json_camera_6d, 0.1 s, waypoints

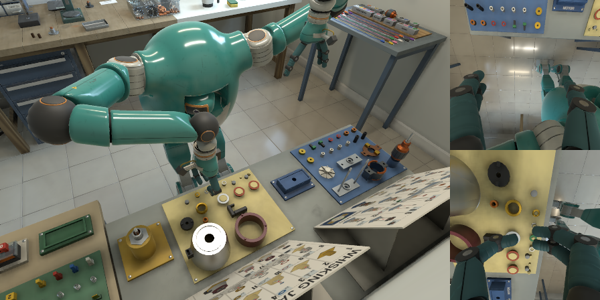R -55 108 783, -2 69 72, -56 -61 56, 20, tips 0 -19 129, 12 18 131, -12 18 131. L 268 -277 871, -1 69 73, -89 32 -32, 126, tips 0 75 145, 12 -74 147, -12 -74 147. Base. Camera 709, 1 -69 -72
{"right": {"position": [-0.055, 0.108, 0.783], "rotation": [-0.828, 0.391, -0.402, -0.561, -0.606, 0.564], "gripper": 0.020, "thumb": [0.000, -0.019, 0.129], "index": [0.012, 0.018, 0.131], "middle": [-0.012, 0.018, 0.131]}, "left": {"position": [0.268, -0.277, 0.871], "rotation": [0.457, 0.650, -0.608, -0.890, 0.324, -0.322], "gripper": 0.126, "thumb": [0.000, 0.075, 0.145], "index": [0.012, -0.074, 0.147], "middle": [-0.012, -0.074, 0.147]}, "base": [0.000, 0.000, 0.000]}

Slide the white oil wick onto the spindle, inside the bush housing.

{"right": {"position": [-0.021, 0.094, 0.820], "rotation": [-0.865, 0.354, -0.356, -0.502, -0.628, 0.594], "gripper": 0.020, "thumb": [0.000, -0.018, 0.129], "index": [0.012, 0.018, 0.131], "middle": [-0.012, 0.018, 0.131]}, "left": {"position": [0.267, -0.277, 0.871], "rotation": [0.456, 0.647, -0.611, -0.890, 0.323, -0.323], "gripper": 0.126, "thumb": [0.000, 0.075, 0.145], "index": [0.012, -0.074, 0.147], "middle": [-0.012, -0.074, 0.147]}, "base": [0.000, 0.000, 0.000]}
